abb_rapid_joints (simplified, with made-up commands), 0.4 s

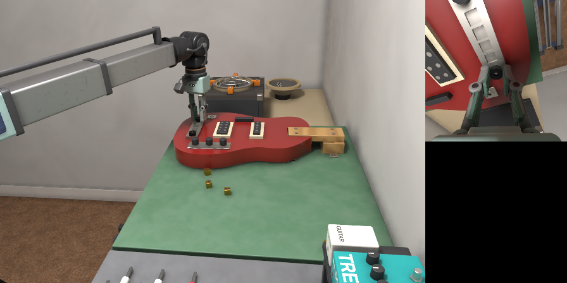R joints 33 93 200 200 0 -93 165, 768 -469 78, 0 0 -100, 31 95 0, 19. Torso joints 621. Base. Camera -322 -708 526, 88 16 -44, 16 -99 -5
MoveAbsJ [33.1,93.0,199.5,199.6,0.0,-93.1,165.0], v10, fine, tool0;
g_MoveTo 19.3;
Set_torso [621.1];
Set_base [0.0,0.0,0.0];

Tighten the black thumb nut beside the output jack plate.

MoveAbsJ [33.1,92.9,199.5,199.5,0.0,-93.0,167.1], v10, fine, tool0;
g_MoveTo 0.0;
